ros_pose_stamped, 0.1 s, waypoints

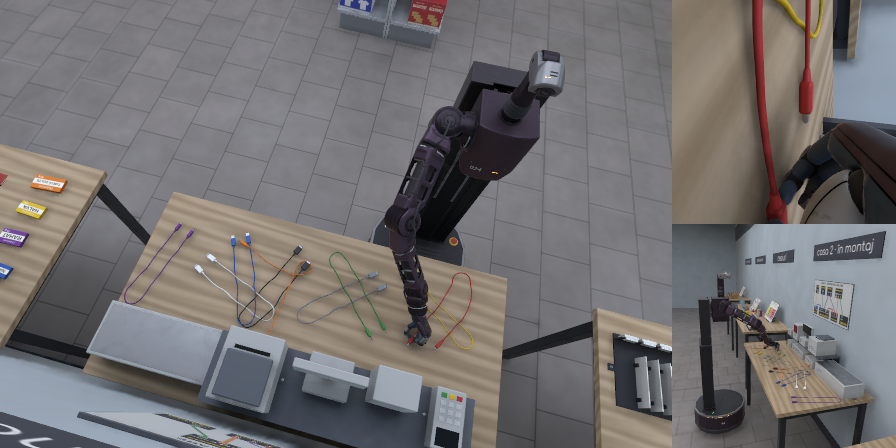R 619 -75 804, 65 -30 -70, 42 91 0, 7, tips 14 21 90, 16 44 92, 5 37 62, -8 34 55, -18 33 50. Base. Camera 914 -365 2210, -43 -4 -90, -22 97 6
pose: {position: {x: 0.6190, y: -0.0746, z: 0.8041}, orientation: {x: 0.200, y: 0.899, z: -0.083, w: 0.381}}
gripper: {position: 0.0070}
thumb: {thumb_x: 0.0140, thumb_y: 0.0208, thumb_z: 0.0904}
index: {index_x: 0.0161, index_y: 0.0443, index_z: 0.0919}
middle: {middle_x: 0.0055, middle_y: 0.0366, middle_z: 0.0624}
ring: {ring_x: -0.0081, ring_y: 0.0339, ring_z: 0.0553}
little: {little_x: -0.0178, little_y: 0.0333, little_z: 0.0498}
base: {forward: 0.0000, left: 0.0000, turn_left: 0.000}

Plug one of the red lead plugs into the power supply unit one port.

pose: {position: {x: 0.6189, y: -0.0750, z: 0.8036}, orientation: {x: 0.198, y: 0.898, z: -0.087, w: 0.384}}
gripper: {position: 0.0000}
thumb: {thumb_x: 0.0172, thumb_y: 0.0474, thumb_z: 0.0761}
index: {index_x: 0.0209, index_y: 0.0243, index_z: 0.0730}
middle: {middle_x: 0.0055, middle_y: 0.0366, middle_z: 0.0604}
ring: {ring_x: -0.0081, ring_y: 0.0340, ring_z: 0.0521}
little: {little_x: -0.0178, little_y: 0.0333, little_z: 0.0478}
base: {forward: -0.0007, left: 0.0006, turn_left: 0.000}
